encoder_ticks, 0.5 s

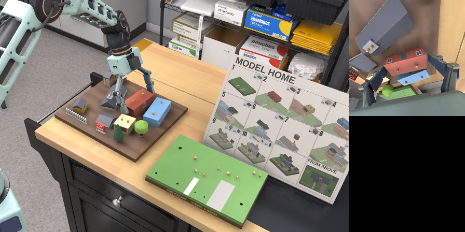R joints -26 49 3 80 -27 58 116, 582 174 40, 11 -35 -93, 95 30 0, 126. Torso joints 420. Base. Camera 53 -676 865, 47 58 -66, 81 -59 6
1753,2601,2077,2959,1738,2713,3367,126,420,0,0,2048

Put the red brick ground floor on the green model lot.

1753,2601,2077,2958,1738,2713,3367,99,420,0,0,2048
